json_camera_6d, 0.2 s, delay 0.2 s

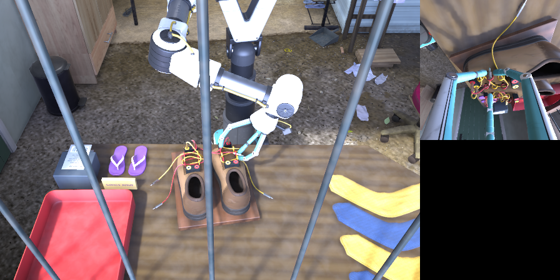R 93 43 1240, -45 63 64, -59 34 -74, 48, tips 0 -15 200, 14 7 199, -52 30 199. Base. Camera 1835, -2 -69 -72
{"arm": {"position": [0.093, 0.043, 1.240], "rotation": [0.677, 0.703, -0.216, -0.586, 0.338, -0.737], "gripper": 0.048, "thumb": [0.000, -0.015, 0.200], "index": [0.014, 0.007, 0.199], "middle": [-0.052, 0.030, 0.199]}, "base": [0.000, 0.000, 0.000]}

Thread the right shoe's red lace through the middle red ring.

{"arm": {"position": [0.092, 0.044, 1.241], "rotation": [0.677, 0.705, -0.214, -0.586, 0.339, -0.736], "gripper": 0.025, "thumb": [0.000, -0.007, 0.200], "index": [0.003, 0.002, 0.199], "middle": [-0.051, 0.030, 0.200]}, "base": [0.000, 0.000, 0.000]}
